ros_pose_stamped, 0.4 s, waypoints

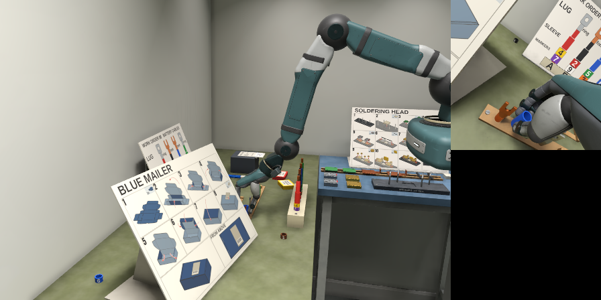R 609 21 855, 1 11 -99, 99 -14 0, 9, tips 15 36 124, 24 59 126, 6 61 125. Base. Camera 404 1140 1339, 23 -94 -25, -97 -24 0
pose: {position: {x: 0.6090, y: 0.0213, z: 0.8550}, orientation: {x: -0.754, y: -0.655, z: -0.040, w: 0.035}}
gripper: {position: 0.0091}
thumb: {thumb_x: 0.0151, thumb_y: 0.0359, thumb_z: 0.1243}
index: {index_x: 0.0238, index_y: 0.0591, index_z: 0.1258}
middle: {middle_x: 0.0058, middle_y: 0.0608, middle_z: 0.1252}
base: {forward: 0.0000, left: 0.0000, turn_left: 0.000}

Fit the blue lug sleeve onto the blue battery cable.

pose: {position: {x: 0.5883, y: 0.0006, z: 0.9143}, orientation: {x: -0.766, y: -0.640, z: -0.041, w: 0.034}}
gripper: {position: 0.0000}
thumb: {thumb_x: 0.0160, thumb_y: 0.0463, thumb_z: 0.1208}
index: {index_x: 0.0225, index_y: 0.0535, index_z: 0.1237}
middle: {middle_x: 0.0058, middle_y: 0.0549, middle_z: 0.1231}
base: {forward: -0.0001, left: 0.0000, turn_left: 0.000}
